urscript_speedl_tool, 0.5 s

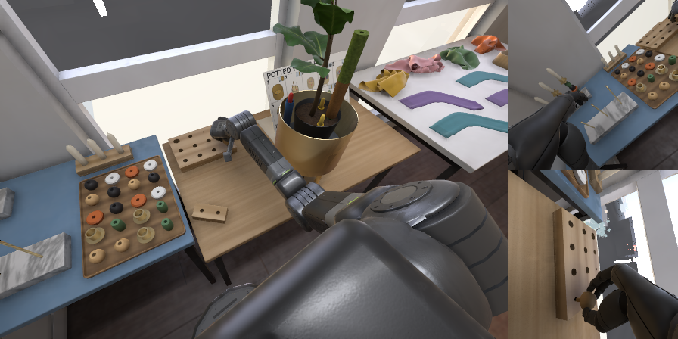R -101 600 606, 17 86 48, -94 -1 34, 23, tips 15 27 124, 23 67 125, 5 64 125, -10 41 57, -22 41 51. L -543 343 -13, 1 100 0, 36 0 -93, 96, tips 15 31 112, 21 -124 112, 4 -125 113, -13 -125 110, -29 -121 89. Base. Head -36 52. Camera 681, 1 80 60, 100 -2 0

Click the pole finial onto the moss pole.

speedl(in_tool([0.141, -0.145, -0.149, -0.35, -0.04, -0.55]), a=5) # right
rq_move(234) # right
set_thumb([0.000, 0.000, 0.000]) # right
set_index([0.001, -0.002, -0.001]) # right
set_middle([0.000, 0.000, 0.000]) # right
set_ring([-0.002, 0.003, -0.002]) # right
set_little([0.000, 0.000, 0.000]) # right
speedl(in_tool([0.001, 0.001, -0.001, 0.00, 0.00, 0.00]), a=5) # left
rq_move(0) # left
set_thumb([0.000, 0.000, 0.000]) # left
set_index([0.000, 0.000, 0.000]) # left
set_middle([0.000, 0.000, 0.000]) # left
set_ring([0.000, 0.000, 0.000]) # left
set_little([0.000, 0.000, 0.000]) # left
set_base([0.000, 0.000, 0.000])
set_head([0.00, 0.00])
